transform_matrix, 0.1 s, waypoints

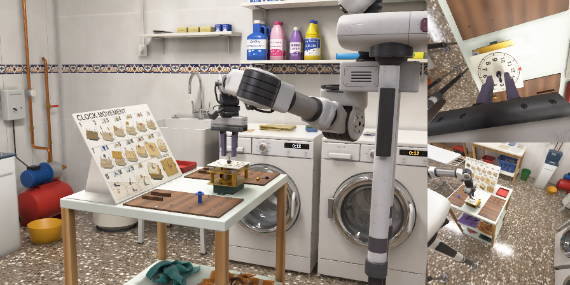R 598 -7 120, 1 0 -100, 100 -5 1, 24. Base. Camera 53 1456 403, 37 -91 -16, -93 -38 0
matrix: 0.052 0.999 0.006 0.598 0.999 -0.052 -0.002 -0.007 -0.002 0.006 -1.000 0.120; gripper: 0.024
base: 0.000 0.000 0.000

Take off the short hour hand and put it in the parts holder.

matrix: 0.068 0.998 0.004 0.598 0.998 -0.068 -0.003 -0.007 -0.002 0.004 -1.000 0.104
